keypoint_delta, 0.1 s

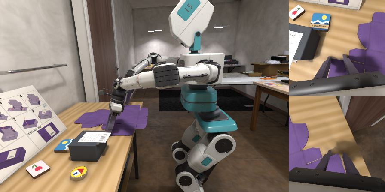R -178 391 1179, -29 94 18, 55 0 84, 50. L -209 391 730, -34 94 -11, -29 0 96, 50. Base. Camera 1206, -1 27 96, 100 4 0

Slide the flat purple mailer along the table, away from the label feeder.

R517501525499500497505500503 L515501527502502507503502498 B500500500
